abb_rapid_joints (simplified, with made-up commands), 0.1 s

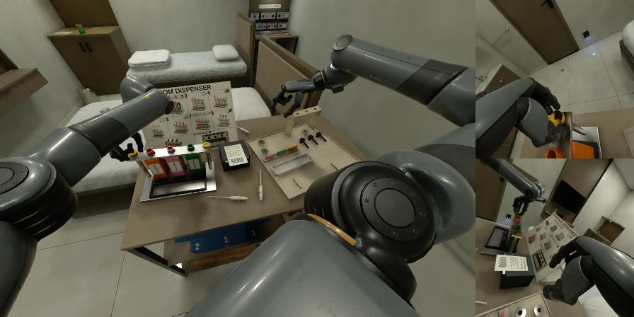R joints 107 132 -109 102 147 -60 -52, 432 -501 242, 16 30 -94, 82 48 29, 19, tips 17 22 124, 26 72 125, 6 44 75, -13 40 67. L joints 96 4 -88 39 81 -111 141, 653 5 159, -1 0 -100, 3 -100 0, 32, tips 17 -23 123, 26 -71 125, 6 -71 125, -13 -40 67. Torso joints 611. Base. Head -38 48. Camera 112 -48 564, 53 -41 -74, -62 -79 0
T_ROB_R: MoveAbsJ [106.8,131.8,-109.1,102.5,146.9,-60.0,-52.5], v10, fine, tool0;
T_ROB_R: g_MoveTo 19.3;
T_ROB_R: Set_thumb [16.5,21.8,123.9];
T_ROB_R: Set_index [25.7,71.5,125.3];
T_ROB_R: Set_middle [5.6,43.6,75.0];
T_ROB_R: Set_ring [-13.1,40.2,66.6];
T_ROB_L: MoveAbsJ [95.9,3.8,-87.7,38.7,81.4,-111.3,141.3], v10, fine, tool0;
T_ROB_L: g_MoveTo 32.1;
T_ROB_L: Set_thumb [16.9,-22.6,123.3];
T_ROB_L: Set_index [25.7,-71.3,125.2];
T_ROB_L: Set_middle [5.6,-71.1,124.8];
T_ROB_L: Set_ring [-13.1,-40.0,66.6];
Set_torso [610.7];
Set_base [0.0,0.0,0.0];
Set_head [-38.0,48.0];

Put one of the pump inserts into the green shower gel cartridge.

T_ROB_R: g_MoveTo 19.4;
T_ROB_R: Set_thumb [16.4,21.8,124.0];
T_ROB_R: Set_index [25.9,71.6,125.3];
T_ROB_R: Set_middle [5.6,44.2,74.3];
T_ROB_R: Set_ring [-13.3,40.2,66.7];
T_ROB_L: MoveAbsJ [95.9,3.9,-87.7,38.8,81.3,-111.3,141.2], v10, fine, tool0;
T_ROB_L: g_MoveTo 32.3;
T_ROB_L: Set_thumb [17.0,-22.4,123.4];
T_ROB_L: Set_index [25.3,-70.6,125.2];
T_ROB_L: Set_ring [-13.1,-40.0,66.7];
